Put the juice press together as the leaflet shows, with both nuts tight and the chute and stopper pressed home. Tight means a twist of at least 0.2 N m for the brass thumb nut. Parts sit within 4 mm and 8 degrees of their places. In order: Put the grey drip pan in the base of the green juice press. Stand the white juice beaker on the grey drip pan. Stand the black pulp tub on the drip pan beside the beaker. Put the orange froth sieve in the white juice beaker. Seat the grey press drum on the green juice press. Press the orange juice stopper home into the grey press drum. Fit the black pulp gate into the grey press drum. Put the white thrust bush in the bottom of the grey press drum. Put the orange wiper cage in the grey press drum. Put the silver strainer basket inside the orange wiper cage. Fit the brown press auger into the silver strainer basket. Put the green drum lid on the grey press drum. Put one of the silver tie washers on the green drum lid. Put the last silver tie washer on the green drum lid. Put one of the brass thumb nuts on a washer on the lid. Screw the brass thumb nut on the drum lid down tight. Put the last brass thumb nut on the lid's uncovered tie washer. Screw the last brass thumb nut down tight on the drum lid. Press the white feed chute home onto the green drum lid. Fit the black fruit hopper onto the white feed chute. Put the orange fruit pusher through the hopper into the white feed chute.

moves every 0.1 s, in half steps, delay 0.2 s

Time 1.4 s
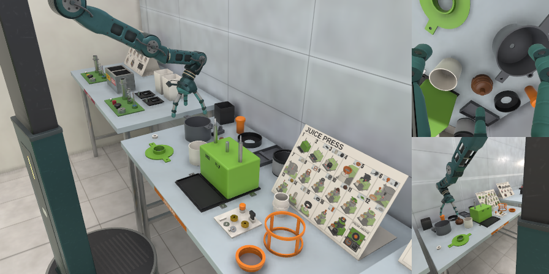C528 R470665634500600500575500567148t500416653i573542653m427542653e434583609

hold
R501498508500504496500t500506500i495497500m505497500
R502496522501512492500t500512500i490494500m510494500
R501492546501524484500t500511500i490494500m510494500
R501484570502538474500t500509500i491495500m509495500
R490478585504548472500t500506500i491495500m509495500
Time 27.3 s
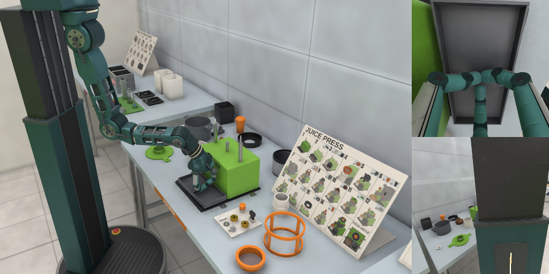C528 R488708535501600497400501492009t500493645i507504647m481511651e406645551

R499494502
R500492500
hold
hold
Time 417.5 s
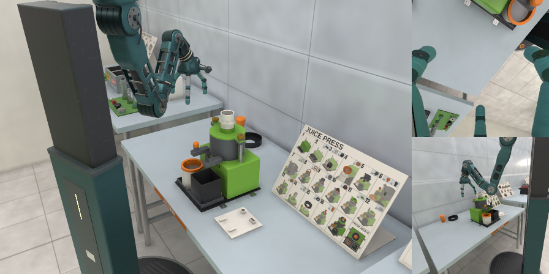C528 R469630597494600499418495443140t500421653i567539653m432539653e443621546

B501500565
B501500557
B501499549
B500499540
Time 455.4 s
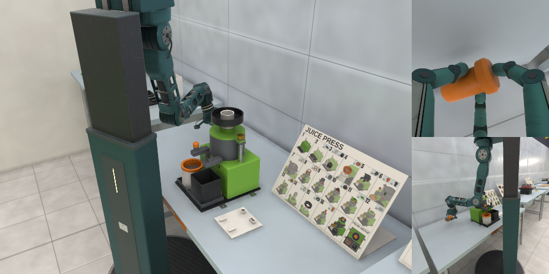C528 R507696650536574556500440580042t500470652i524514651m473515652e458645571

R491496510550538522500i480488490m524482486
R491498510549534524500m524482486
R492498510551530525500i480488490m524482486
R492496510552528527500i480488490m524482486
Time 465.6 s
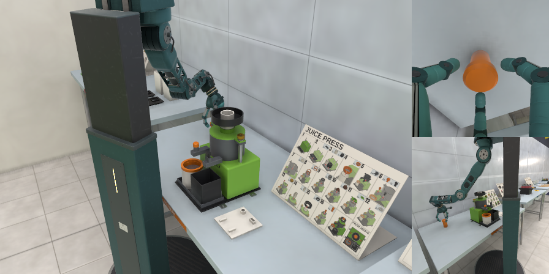C528 R502695659500600500412500547070t500457652i537522653m463521653e467628605

Rt500503500i497499500m502499500
Rt500508500i493496500m507496500
Rt500512500i490494500m510494500
Rt500503499i496498499m504498499
Rt500510497i487493496m513493496
Rt500501500i497498500m501500500
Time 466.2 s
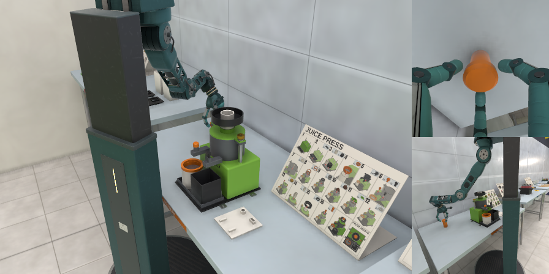C528 R502695659500600500412500547053t500466653i530518653m470518653e467628605

Rt500506499i493496498m507496498
Rt500514496i483490494m517490494
Rt500522492i474485487m527484487
Ri474485487
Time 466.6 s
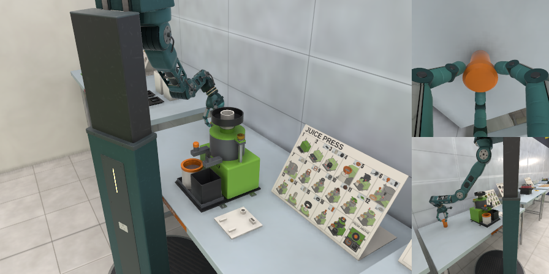C528 R502695659500600500412500547049t500467652i528516652m472516652e467628605

Rt500521492
Rt500520492i476486488
Rm525486488
Ri476487489
hold
R500498500
R500492500
R502482501
R508462509
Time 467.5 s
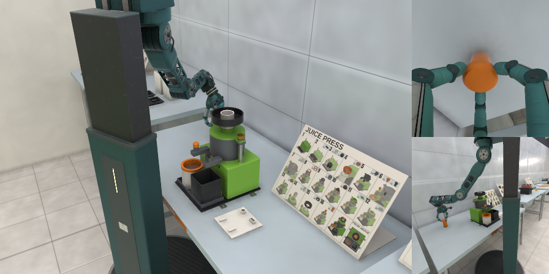C528 R502695659500600500412500547047t500468652i527516652m472516652e467628605

R517440518
R529418533500498500500
R540406545
R547398549500498500500
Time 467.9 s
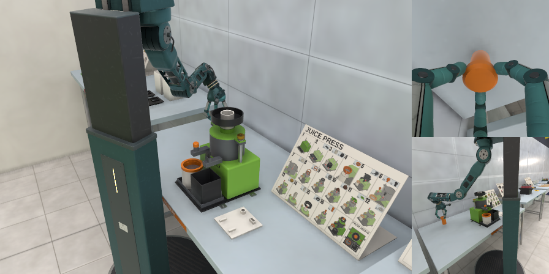C528 R506682663500600500412500547047t500468652i527516652m472516652e469625609

R550396546500498500500
R550394541500498500500
R547390536500498500500
R546386527500498500500
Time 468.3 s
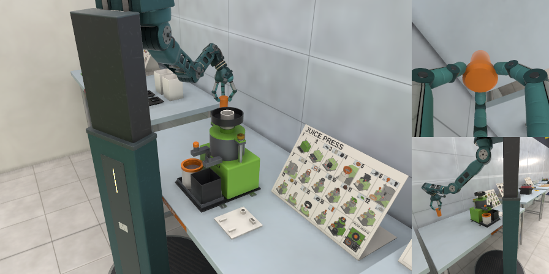C528 R516660673500600500411500545047t500468652i527516652m472516652e477610620

R543384518500496500500
R537382508
R534380500501498498500
R527384494501498498500
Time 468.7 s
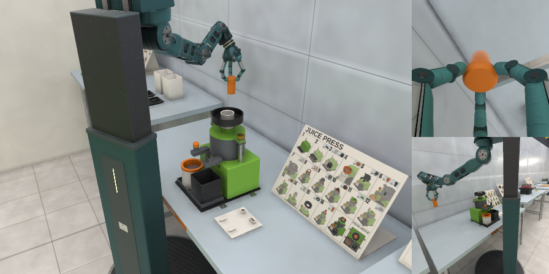C528 R526635678499600500410500543047t500468652i527516652m472516652e484593627

R523394488500498500500
R516418490
R511446493500498500500
R506476496
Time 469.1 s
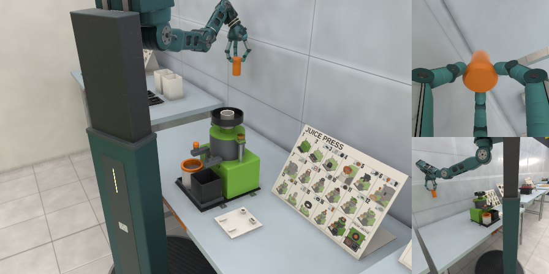C528 R531612676500600500409500542047t500468652i527516652m472516652e488581629

hold
R500500500
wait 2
B495500498
B486500494
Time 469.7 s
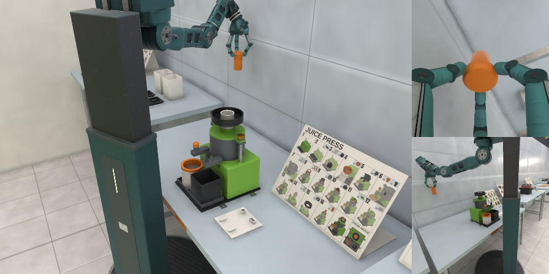C528 R532609675500600500409500542047t500468652i527516652m472516652e488580629

B476500489
B466501484
B457501480
B450501479
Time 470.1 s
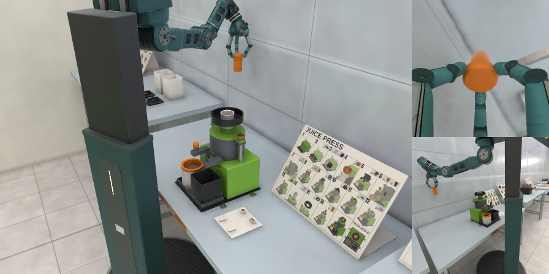C528 R531610668500600500410500543047t500468652i527516652m472516652e485580620

B444501477
B439502473
B434502471
R499498496 B432502472
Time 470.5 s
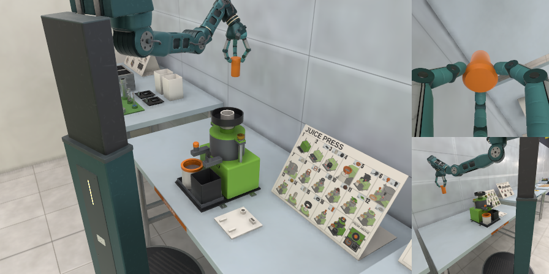C528 R526610643500600500413500550047t500468652i527516652m472516652e477580597

B431502472
B432502471
B435502473
B439502474
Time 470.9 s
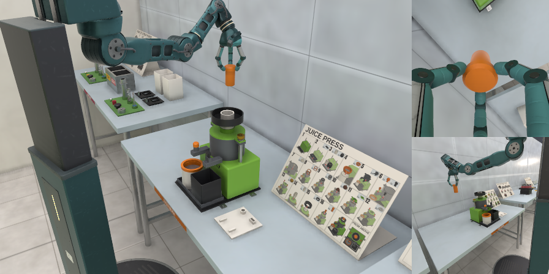C528 R517609610500600500418500557047t500468652i527516652m472516652e464580570

B444501477
R502500502 B450501480
B458501482
R502502504 B466501485
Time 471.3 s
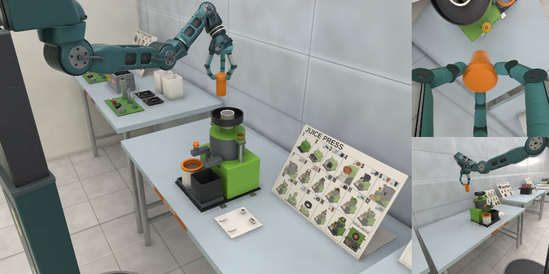C528 R506609584500600500423500563047t500468652i527516652m472516652e452580548

Ri476488489 B476500491
B486500495
Ri476488489
R504502504i476488489
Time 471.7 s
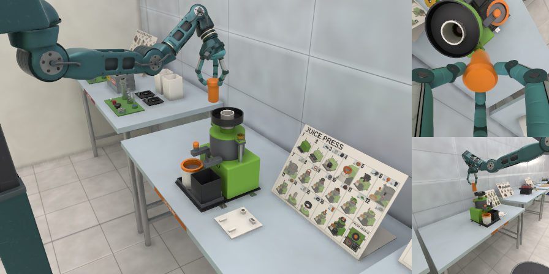C528 R500609570500600501425500566047t500468652i527516652m472516652e445580539

Ri476488489
Ri476488489
Ri476488489
Ri476488489
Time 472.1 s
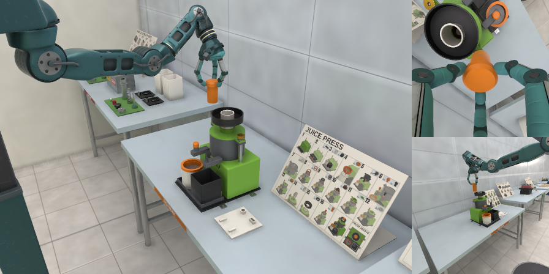C528 R500610570500600500425500566047t500468652i527516652m472516652e445580539

Ri476488489
Ri476488489
Ri476488489
Ri476488489
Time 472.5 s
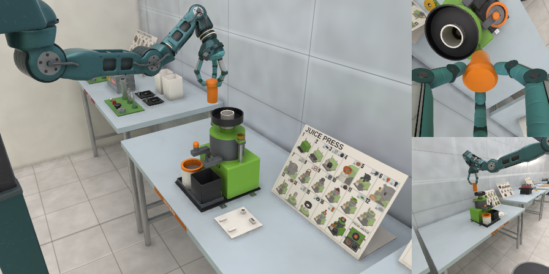C528 R500609570500600500425500567047t500468652i527516652m472516652e445580539

R502500496i476488489
R514500486502496500500i476488489
R532506471502492498500i476488489
R551512451502492500500i476488489
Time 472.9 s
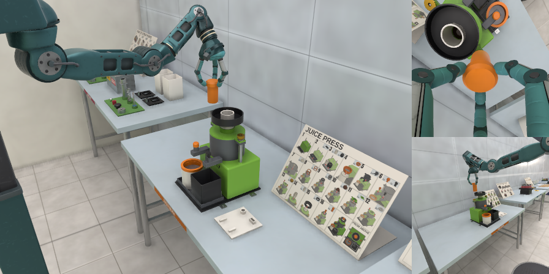C528 R501609569500600500425500566047t500468652i527516652m472516652e446580538

R559516439500494500500i476488489
R547514447498496500500i476488489
R529510464i476488489
R512504484i476488489
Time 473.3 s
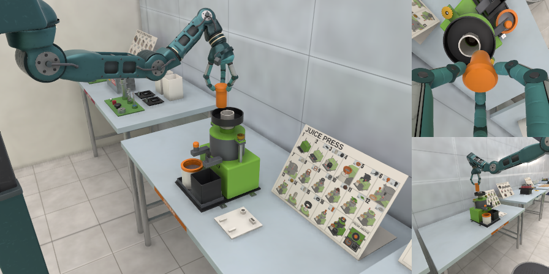C528 R511612559500600501422500562047t500468652i527516652m472516652e452583531

R502500498i476488489
Ri476488489
Ri476488489
Ri476488489
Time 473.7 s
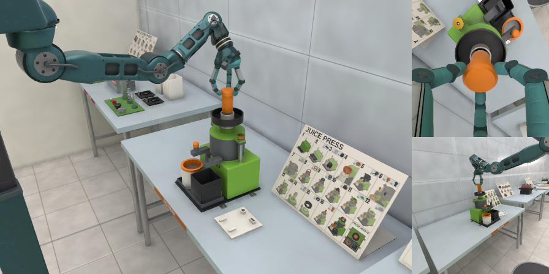C528 R514613556500600500421500562047t500468652i527516652m472516652e453583529

R500500500498500500500i476488489
R500502500i476488489m524486488
R500504500i476488489
R500508500i476488489
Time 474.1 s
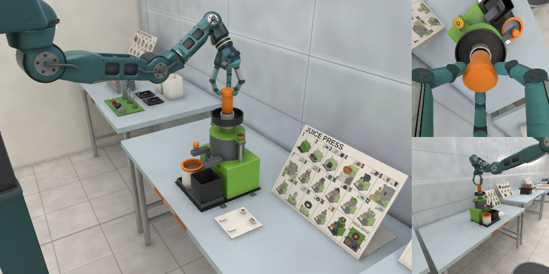C528 R514613556500600500421500562047t500468652i527516652m472516652e452583530

R500510500i476488489
R500510500i475488489
R500508500i475488489
R500506500i475488489
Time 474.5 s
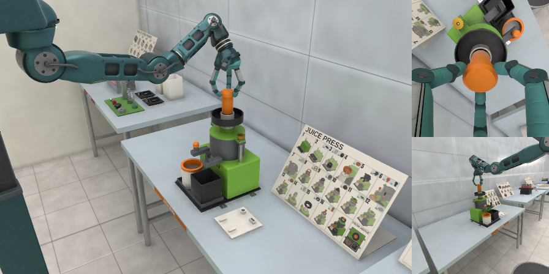C528 R514615556500600499421501562047t500468652i527516652m472516652e452584529

Ri475488489
Ri475488489
Ri476488489m524485489
Ri476488489
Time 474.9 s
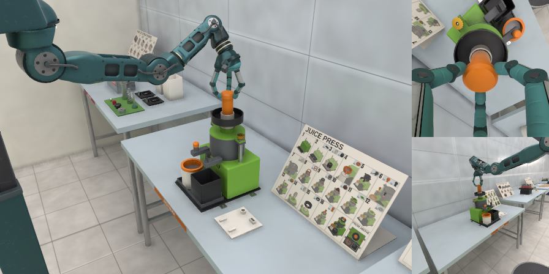C528 R514616556500600499421501562047t500468652i527516652m472516652e452584529

R498502500i476488489
R498510500i476488489
R500518500i476488489
R500526500i476488489
R500534500i476488489
R500546500i476489489
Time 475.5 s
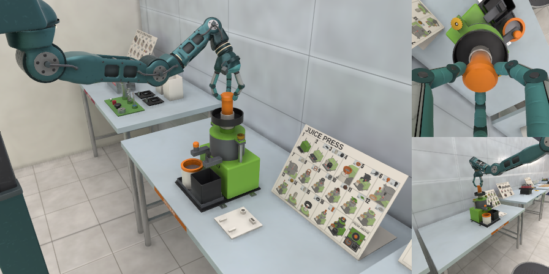C528 R514619556500600499421501562047t500468652i527516652m472516652e452586529

R500550500i476489489
R500538500i476489489
R500524500i476489489
R500514500i476489489
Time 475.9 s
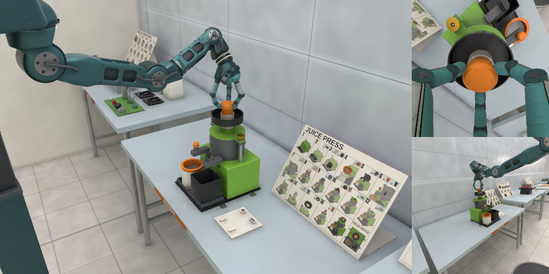C528 R514629556500600499421500562047t500468652i527516652m472516652e450591528

R500510498i475489489
R500506500i475489489
R500504500i475489489
Ri476489489
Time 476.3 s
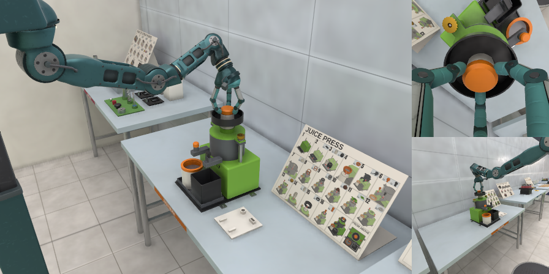C528 R514632556500600499421501562047t500468652i527516652m472516652e450592528

Ri476489489
Ri475489489
Ri475489489
Rt500513496i483492494m516490494
Rt500503499i496498499m504498499
Rt500499500i501500500m499500500
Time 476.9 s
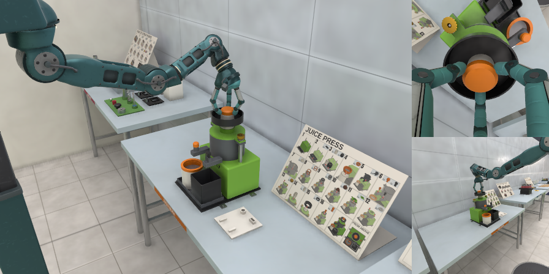C528 R514632556500600499421501562048t500468652i527516652m472516652e450592528

Rt500499500i501501500m499501500
Rt500498500i501501500m499501500
Rt500498500i502501500m499501500
Rt500495500i505503500m496503500
Ri505503500
hold
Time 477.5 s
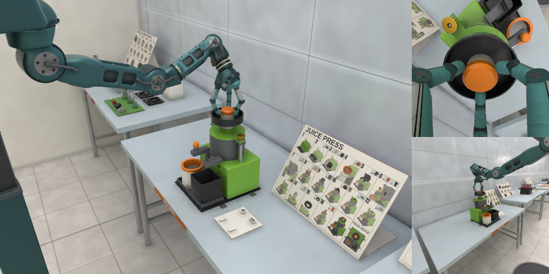C528 R514632556500600499421501562056t500463652i531518652m469518652e450592528

Rm498501500
Rt500499500
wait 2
R500490500
R500476500
R500454500
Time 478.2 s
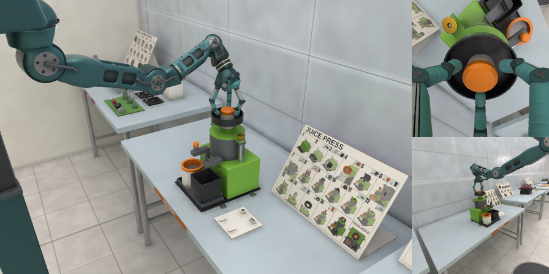C528 R514632556500600499421501562064t500460652i535520652m465520652e450592528

R498438500
R500424500
R500420500500500502500
R500420500
